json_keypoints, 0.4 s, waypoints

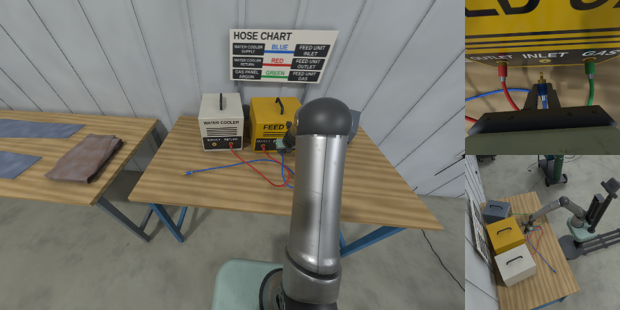R 663 -47 915, 42 7 -91, 17 -99 0, 17. Camera 13 158 1516, 70 7 -71, 10 -99 0
{"arm": {"points": [612.8, -55.5, 1023.7, 659.6, -28.5, 915.0, 665.8, -64.5, 914.9]}}

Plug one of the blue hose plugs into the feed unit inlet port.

{"arm": {"points": [625.0, -57.0, 1017.7, 674.0, -41.3, 908.9, 676.5, -61.1, 909.0]}}
